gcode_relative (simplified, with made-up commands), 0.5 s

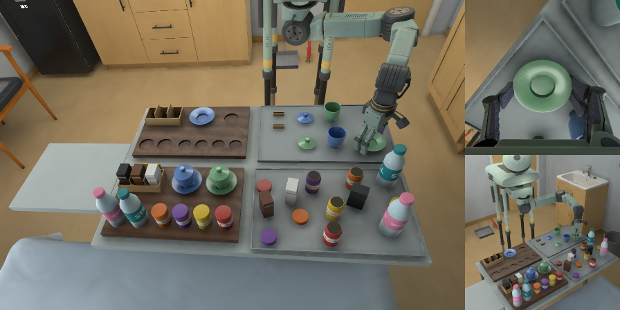R 698 259 29, 0 0 -100, 76 -65 0, 92. Base. Camera 1445 16 804, -63 -19 -76, -18 98 -10

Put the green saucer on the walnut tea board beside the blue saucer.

G91 G1 X-0.1 Y-4.5 Z52.7 A0.0 B0.0 C0.0 S88.3
